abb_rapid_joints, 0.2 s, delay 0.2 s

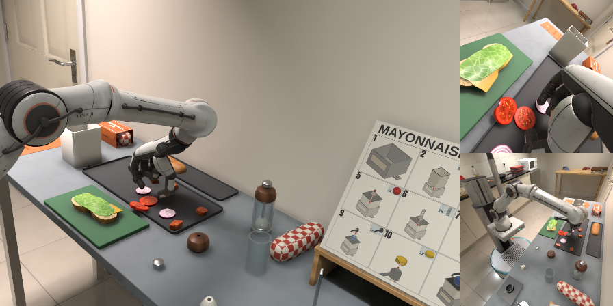R joints -10 42 65 8 98 -137, 658 238 35, -1 1 -100, -31 95 1, 34, tips 22 28 161, 22 105 162, 9 62 105, -14 57 94, -30 55 85. Torso joints 375. Base. Camera 176 -710 632, 57 72 -40, 80 -59 8
MoveAbsJ [-10.0,42.4,64.8,7.5,98.0,-136.7], vmax, fine, tool0;
g_MoveTo 34.0;
Set_thumb [21.7,28.2,160.7];
Set_index [21.9,104.8,162.3];
Set_middle [8.7,62.2,105.5];
Set_ring [-13.7,56.8,93.8];
Set_little [-30.3,55.2,84.8];
Set_torso [375.5];
Set_base [0.0,0.0,0.0];

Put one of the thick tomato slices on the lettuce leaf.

MoveAbsJ [-10.0,42.6,65.1,7.2,98.0,-137.6], vmax, fine, tool0;
Set_thumb [21.6,28.2,160.6];
Set_index [21.8,104.9,162.2];
Set_middle [8.7,62.2,105.6];
Set_little [-30.1,55.3,85.0];
Set_base [0.0,0.1,0.0];
